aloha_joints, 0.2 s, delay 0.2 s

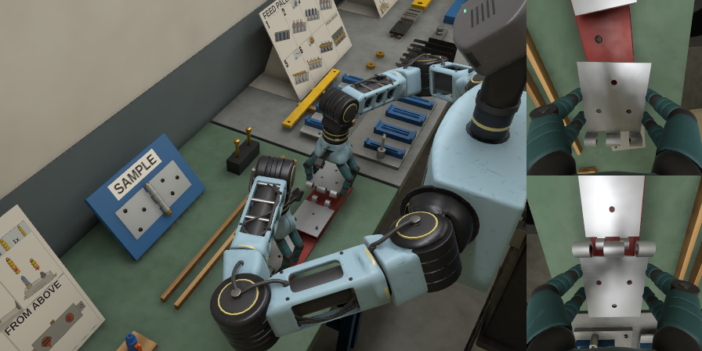R joints 56 49 -69 125 69 -98 71, 372 -148 73, 1 0 -100, 100 0 1, 74, tips 19 -45 131, 19 45 131, -19 45 131, -19 -45 131. L joints 67 45 -79 122 73 -94 64, 379 128 78, 0 1 -100, -98 18 0, 73, tips 19 44 131, 19 -45 131, -19 -46 131, -19 44 131. Torso joints 738. Base. Camera 17 811 980, 37 -65 -66, -87 -49 0
[1.170, 0.792, -1.377, 2.124, 1.279, -1.641, 1.115, 0.66, 0.019, 0.044, 0.131, 0.019, -0.045, 0.131, -0.019, -0.046, 0.131, -0.019, 0.044, 0.131, 0.983, 0.850, -1.205, 2.184, 1.196, -1.706, 1.236, 0.66, 0.019, -0.045, 0.131, 0.019, 0.045, 0.131, -0.019, 0.045, 0.131, -0.019, -0.045, 0.131, 0.738, 0.000, 0.000, 0.000]

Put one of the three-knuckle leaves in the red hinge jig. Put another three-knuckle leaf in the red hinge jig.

[1.141, 0.775, -1.408, 2.131, 1.236, -1.618, 1.327, 0.52, 0.019, 0.037, 0.131, 0.019, -0.034, 0.131, -0.019, -0.034, 0.131, -0.019, 0.034, 0.131, 0.964, 0.850, -1.220, 2.177, 1.173, -1.686, 1.232, 0.52, 0.019, -0.039, 0.131, 0.019, 0.038, 0.131, -0.019, 0.039, 0.131, -0.019, -0.039, 0.131, 0.738, 0.000, 0.000, 0.000]
